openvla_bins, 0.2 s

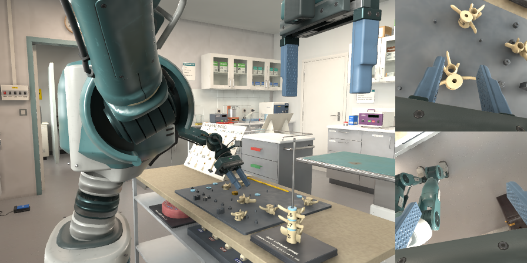R 155 -58 350, 1 100 10, 31 9 -95, 110. L 169 200 1037, 48 75 -46, -75 7 -66, 42. Base. Camera 1233, -1 -100 -10

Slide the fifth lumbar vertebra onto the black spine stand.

128 128 128 128 128 128 255 128 139 131 129 125 129 95 128 128 128
